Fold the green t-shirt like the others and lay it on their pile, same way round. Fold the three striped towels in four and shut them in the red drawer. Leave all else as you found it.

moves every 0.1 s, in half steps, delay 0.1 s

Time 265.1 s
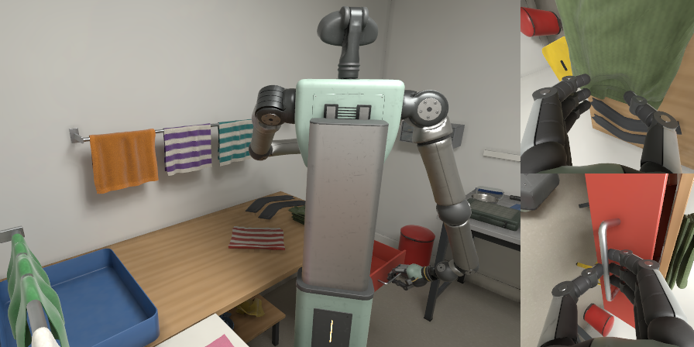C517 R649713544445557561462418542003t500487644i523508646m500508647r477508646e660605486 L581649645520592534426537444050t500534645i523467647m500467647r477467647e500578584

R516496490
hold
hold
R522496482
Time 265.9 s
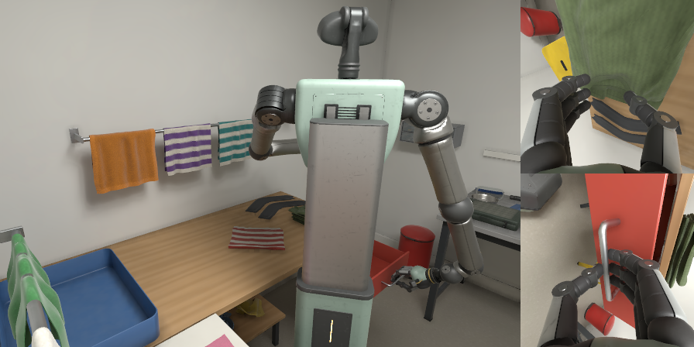C517 R652713541445557561462418542003t500487644i523508646m500508647r477508646e663604488 L581649645520592534426537444050t500534645i523467647m500467647r477467647e500578584

hold
hold
R522496484
R532496476e520490518
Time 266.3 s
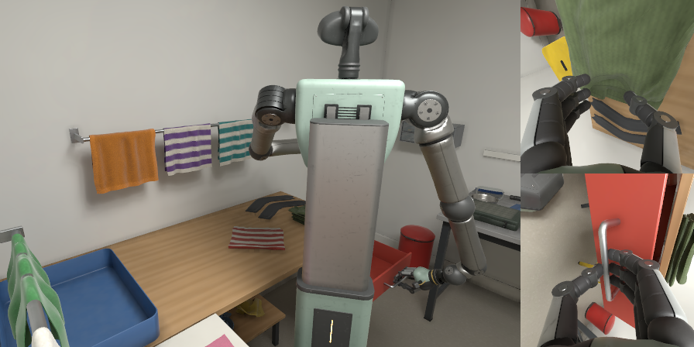C517 R653713540445557561462418542003t500487644i523508646m500508647r477508646e665603489 L581649645520592534426537444050t500534645i523467647m500467647r477467647e500578584

R538496470e522488514
R536496472e520490502
R528494480e514492498
R522494486
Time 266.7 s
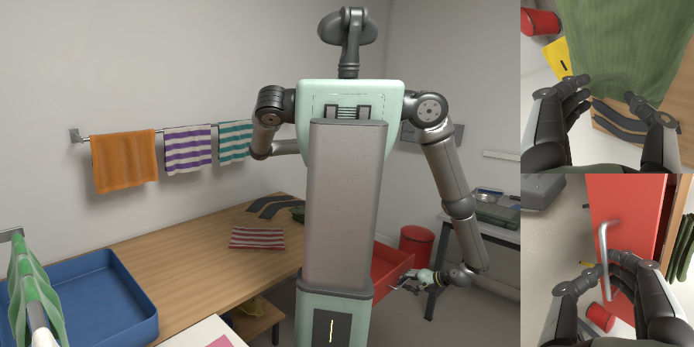C517 R656713536445557561463418542003t500487644i523508646m500508647r477508646e667602491 L581649645520592534426537444050t500534645i523467647m500467647r477467647e500578584

hold
hold
R524496484
R532496476500500498500
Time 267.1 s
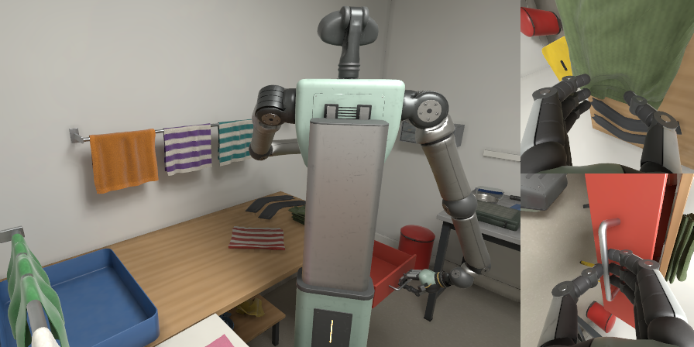C517 R657713535445557561462418543003t500487644i523508646m500508647r477508646e668602491 L581649645520592534426537444050t500534645i523467647m500467647r477467647e500578584

R538494472
R536494472
R530494480
hold
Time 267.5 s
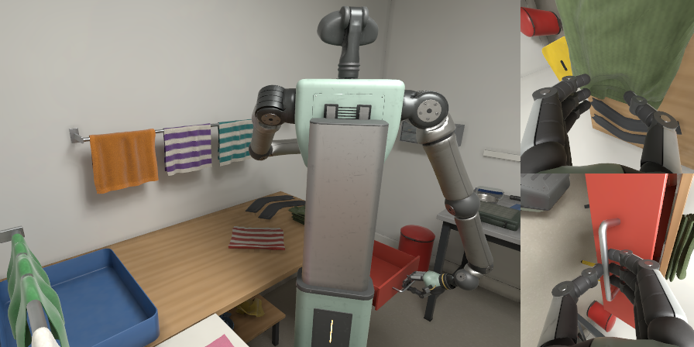C517 R660713532445557561462418542003t500487644i523508646m500508647r477508646e669601490 L581649645520592534426537444050t500534645i523467647m500467647r477467647e500578584

hold
R526494484
R534494476
R538494472
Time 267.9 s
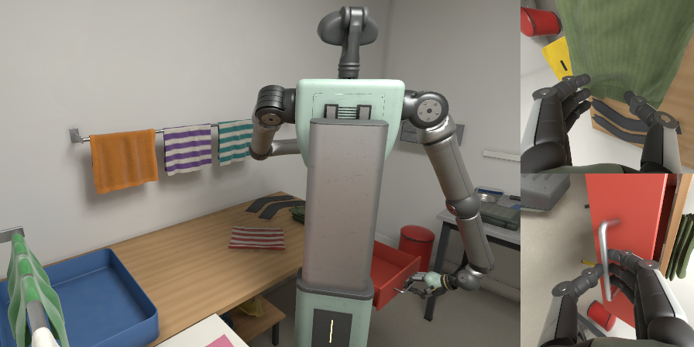C517 R661713531444557561463418542003t500487644i523508646m500508647r477508647e670601490 L581649645520592533426537444050t500534645i523467647m500467647r477467647e500578584

R536494472
R530494480
hold
hold
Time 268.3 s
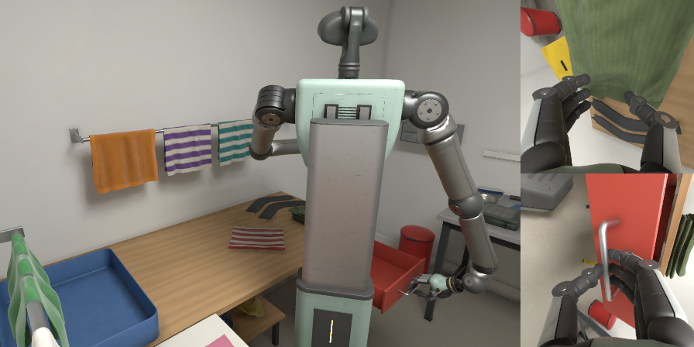C517 R664713527444557561463418542003t500487644i523508646m500508647r477508646e671600489 L581649645520592534426537444050t500534645i523467647m500467647r477467647e500578584

R528494484
R536494476
R540494469
R538494472
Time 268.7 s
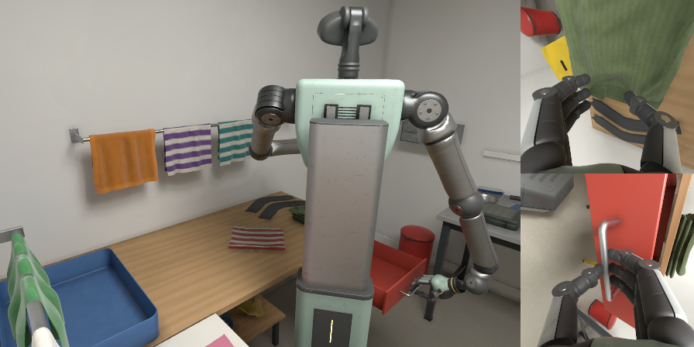C517 R665713526444557561463418543003t500487644i523508646m500508647r477508647e671600489 L581649645520592533426537444050t500534645i523467647m500467647r477467647e500578584

R536494476
hold
R530494480
Rt500513492i500485493
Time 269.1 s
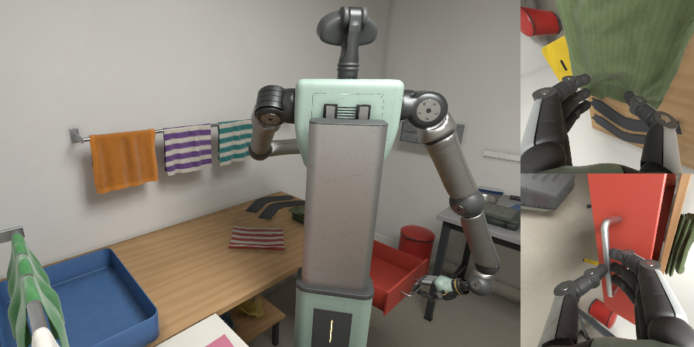C517 R668712524445556561463417542000t500497640i523510647m500510648r477510648e672599488 L581649645520592533426537444050t500534645i523467647m500467647r477467647e500578584

Rt500508496r500490496 Lt500501500m500499500r500499500
R498498502500500498500t500501499i500504501m500490495r500504501 L498498496500506502500
R498494498498498498500t500494505i500509505m500495498r500511505 L492498490498510502500i500499500
R510486484t500484507i500517506m500504499r500519506 L492498484498512502500t500501500m500499500r500499500
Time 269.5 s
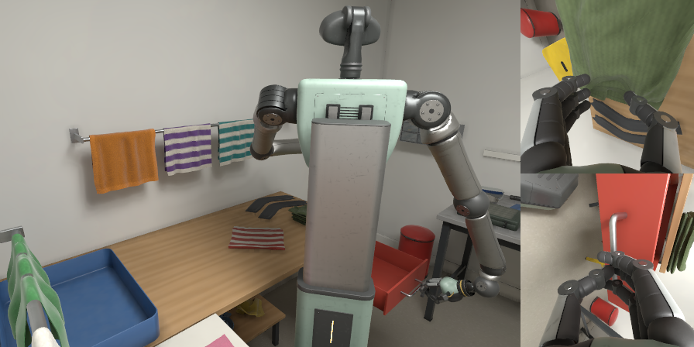C517 R671712522445557561462418543000t500501638i523496641m500509647r477494640e673599487 L582649644520592533424536445050t500535645i523467647m500467647r477467647e500578584

R524476470498500498500t500488507i500512505m500501500r500513505 L494498480500514504500t500502500i500498500m500498500r500498500
R524470472498502496500t500487504i500511502m500504499r500511502e516488488 L496496478500516504500
R516466482496502496500t500489502i500509501m500507500r500510501e512494508 L498496480498516504500m500499500r500499500
R500474494t500488501i500511500m500510500r500511501e506496500 L498498490498510502500
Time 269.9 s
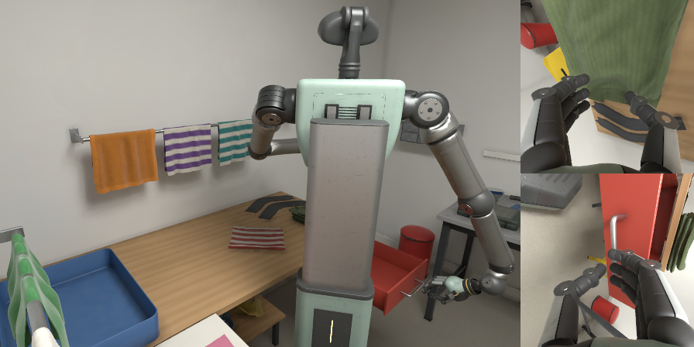C517 R674708518447560560460420544005t500488644i523511646m500511647r477511646e676596485 L580649641521593531418533453053t500536645i523466647m500465646r477465646e498577584

Rt500488500i500512500m500512500r500512500e502494472
Rt500487500i500512500m500512500r500512500e501492456
R500496498t500488500i500511500m500511500r500511500e501492454 L496498496
Re503492460
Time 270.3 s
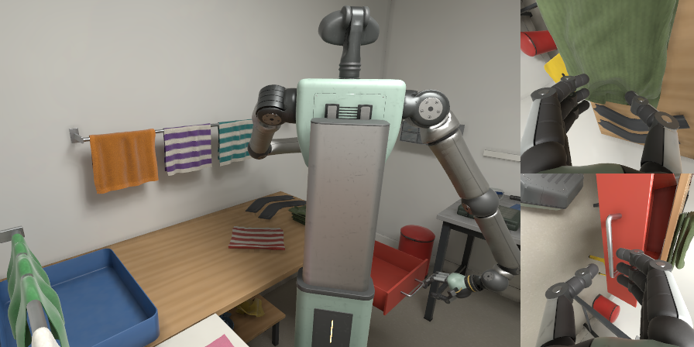C517 R675705517447561559460421546030t500476645i523524647m500523647r477523646e676595480 L580649640521593529416532456054t500536645i523465647m500465646r477465646e498577584

Re506490466
Rm500502500e506488472
R494492502t500498500i500502500m500502500r500502500e503484458 L498498496500504500500t500501500i500499500m500499500r500499500
R492476504494502496500m500502500r500502500e493476420 L496498488500512502500
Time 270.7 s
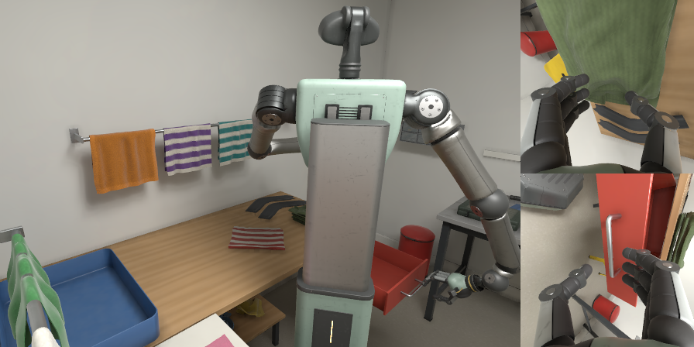C517 R675705517447561559460421545045t500468645i523531647m500530647r477530647e677593472 L580649639521593529416532456054t500536645i523465647m500465646r477465646e498577584

R494458506490504490500e481470398 L494498480498516504500t500502500i500498500m500498500r500498500
R500446508488506486500t500497500i500503500m500503500r500503500 L494496476498520506500
R498440516486506486500t500498500i500502500m500502500r500502500 L492498474498522506500t500502500i500498500m500498500r500498500
R494436524486506486500t500496500i500504500m500504500r500504500 L492498476498522506500t500502500i500498500m500498500r500498500
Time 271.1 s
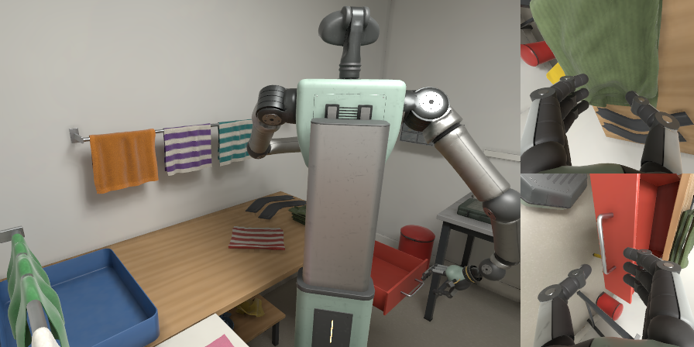C517 R674698518452568555456427552048t500466645i523532647m500532647r477532647e674587453 L580649636521594526411529466056t500538645i523464647m500464646r477464646e497576585

R492434528486506486500t500498500i500501500m500501500r500501500 L494498476498524506500t500502500
R492436530484506484500t500495500i500504500m500504500r500504500 L496498474496526506500t500503500i500498500m500498500r500498500
R490438532484504484500t500498500i500501500m500501500r500501500 L494498472496526506500t500502500
R488440536486502488500t500495500i500505500m500505500r500505500 L494498470498526506500t500503500i500497500m500497500r500497500
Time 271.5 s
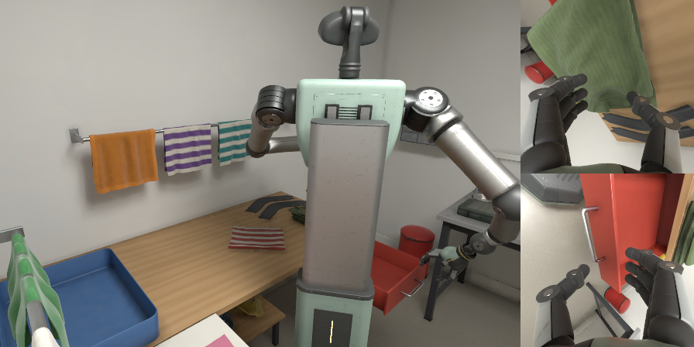C517 R674685524463580548451439563054t500463645i523535647m500535647r477535647e670580440 L578649631521596520405524483059t500539645i523462647m500462646r477462646e496575585

R485442540488500490500t500499500i500502500m500502500r500502500 L494498470498526506500t500502500i500498500m500498500r500498500
R481440550488500490500t500495500i500505500m500505500r500505500 L494498470496528508500t500503500i500497500m500497500r500497500e500482512
R479440560488500490500t500498500i500501500m500501500r500501500 L494498470496528508500t500502500e498470520
R473440570488500490500t500495500i500504500m500504500r500504500 L494498470498526506500t500503500i500497500m500497500r500497500e498468520
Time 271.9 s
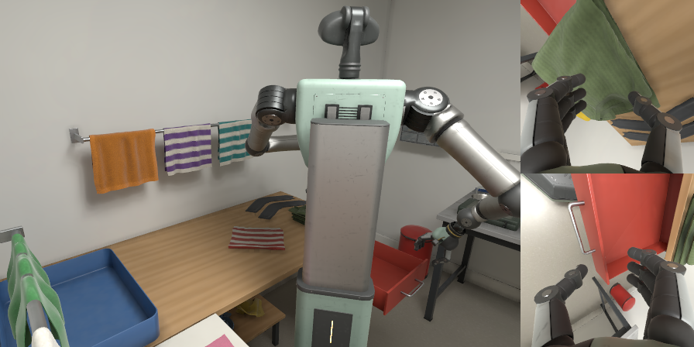C517 R672672533471587539447451570060t500460645i523538647m500538647r477538647e673577440 L577649624519597514402519503064t500542645i523460647m500460646r477460646e496573587

R467440576486500490500t500498500i500501500m500501500r500502500 L492500470498526506500t500502500i500498500m500499500r500498500e498470518
R463442580486500490500t500495500i500505500m500505500r500505500 L492500470496526506500t500503500i500497500m500497500r500497500e502470518
R461446583486500490500t500498500i500502500m500502500r500502500e560510615 L494500472496526506500t500502500i500499500m500498500r500499500e506472518
R459454577488500490500t500495500i500505500m500505500r500504500e564494627 L494500474498524506500t500503500i500497500m500497500r500497500e508474516
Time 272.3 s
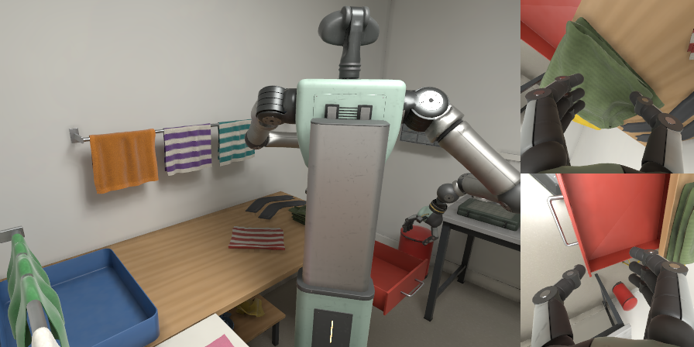C517 R666659549478593529444463574067t500457645i523541647m500541647r477542647e683580455 L576649618516598509404514522068t500544645i523457647m500458646r477457646e495566591

R461462571488500490500t500499500i500501500m500501500r500501500e544502629 L496500474498522506500t500501500i500499500m500499500r500499500e508476514
R463470562488500492500t500496500i500504500m500504500r500504500 L496500476498520506500t500503500i500497500m500497500r500497500e510476514
R463476556490500494500t500495500i500505500m500505500r500505500e503514612 L494498478498518504500e510478512
R461480555492500494500t500499500i500501500m500501500r500501500e517486614 L494498480498516504500t500501500i500499500m500500501r500500501e508480510
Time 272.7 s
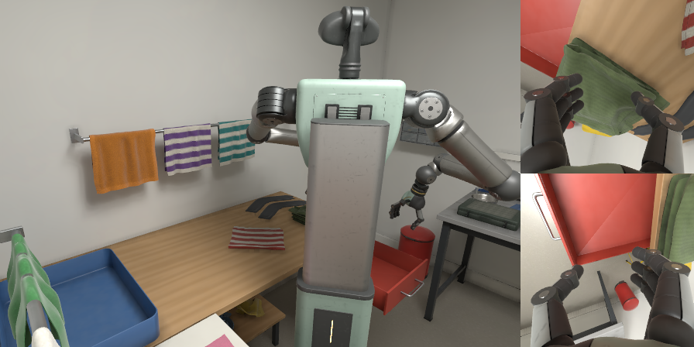C517 R658651565485597520441475577073t500454645i523544647m500544647r477544647e692582482 L575649613513599505408510538073t500546645i523456647m500456646r477456646e496561594

R459486555492500494500t500497500i500503500m500503500r500503500e522466622 L494500480498518504500t500503500i500498500m500498500r500498500e510486508
R455492557492498494500t500496500i500503500m500503500r500503500e512464626 L496502478496520504500t500502500e512486506
R449496561492496494500e494468622 L496502478496520504500t500503500i500497500m500497500r500497500e512486508
R445496561494496496500e477476614 L494502478498520506500i500498500m500498500
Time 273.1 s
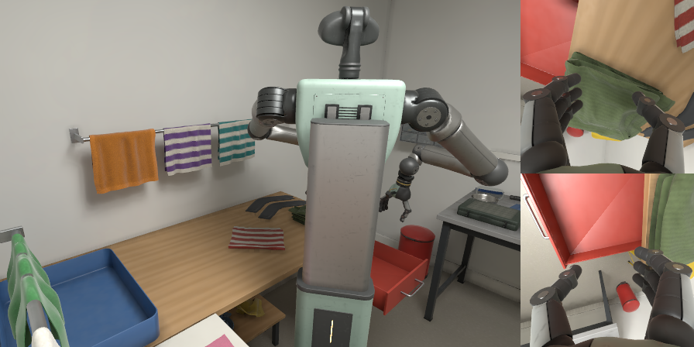C517 R650649577490599514440483578080t500451645i523548647m500548647r477548647e696576507 L574650608510599502414508551077t500548645i523453647m500453647r477454647e498557596

R439498561496496496500e467484604 L494500478498520506500t500502500i500498500m500498500r500498500
R435500559496496496500r500501500e459486601 L496500476498518504500e514482510
R435498557496494496500e455478599 L494500478498516504500t500502500i500498500m500498500r500498500e514478512
R435498557e451468595 L496500482500516504500e514486508
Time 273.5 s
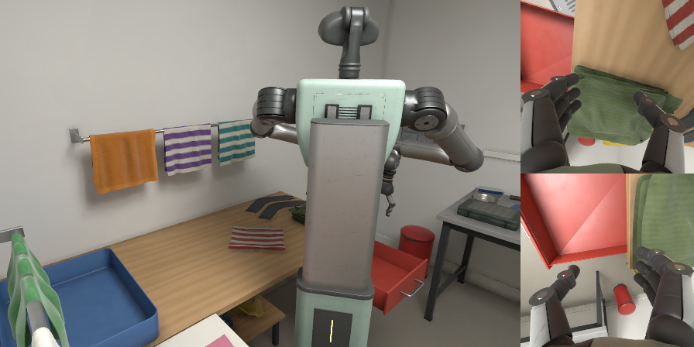C517 R638649591493599509437489577084t500448645i523550647m500550647r477550647e690572530 L574650604506600499422505563081t500550645i523451647m500451647r477451647e500554597

R435502557498496498500e447466589 L496502482500514504500t500502500
R435502553498496498500e439466585 L498500484498512504500i500499500
R435502549498496496500e435466579 L496500488498510502500
R437502547498496496500e431468571
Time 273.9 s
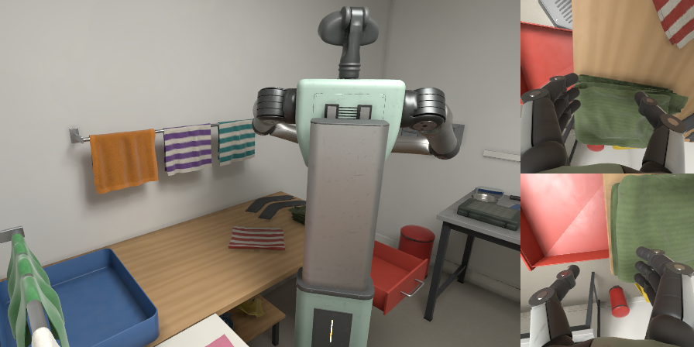C517 R624650604495600506435492575084t500448645i523550647m500550647r477550647e679565550 L573651600502600498430503571084t500551645i523450647m500450647r477450647e503553598

R439504545498496498500e429466565
R443504541498496498500e429468555
R445504539498498498500e425482545 L500498498
R446504535498498498500e424494535
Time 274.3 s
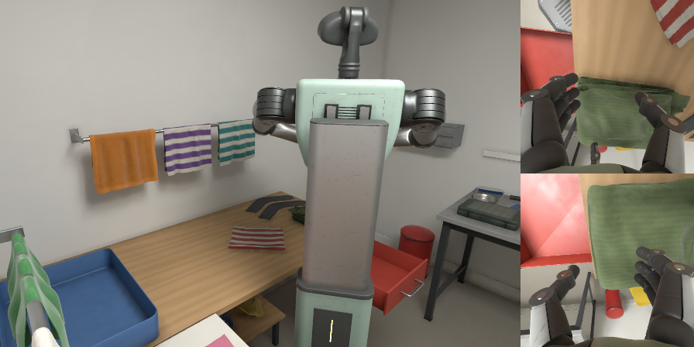C517 R611651615497600504432495573084t500448645i523550647m500550647r477550647e664558565 L572651600502600497431503572084t500552645i523450647m500450647r477450647e503552598

R452506531
R456504527500498498500
R466502518
R484500506500498500500
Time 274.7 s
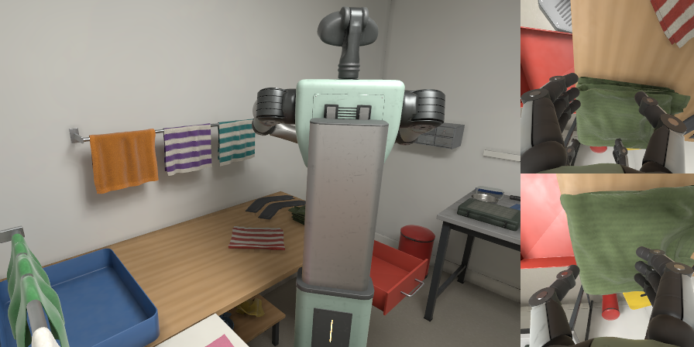C517 R601653623499600502431498573084t500448645i523550647m500550647r477550647e649557571 L572651600502600497431504572084t500552645i523450647m500450647r477450647e503553598

hold
hold
hold
hold
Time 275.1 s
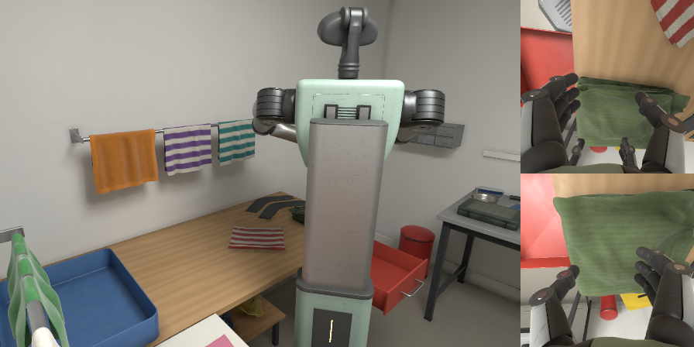C517 R599653624499600502431498572084t500448645i523550647m500550647r477550647e646557572 L572651600502600497431504572084t500552645i523450647m500450647r477450647e503553598

B500500503
B500500510
B500500522
B500500534
